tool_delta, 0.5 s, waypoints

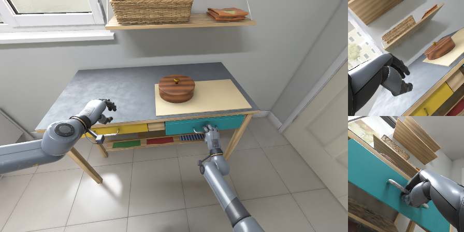R 175 617 513, -12 35 93, -4 -94 34, 0, tips 15 41 122, 24 49 124, 6 50 122, -14 43 57. L -265 414 427, 8 81 57, -12 58 -81, 23, tips 17 -27 123, 25 -67 125, 6 -67 124, -13 -40 67. Base. Head 0 45. Camera 1319, 0 71 71, 100 0 0

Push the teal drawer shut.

R500507512500500500500t503517494i499492497m500497498r500500500 L500501499500500500501t500500500i500499499m500500500r500500500 B500500500 E500500
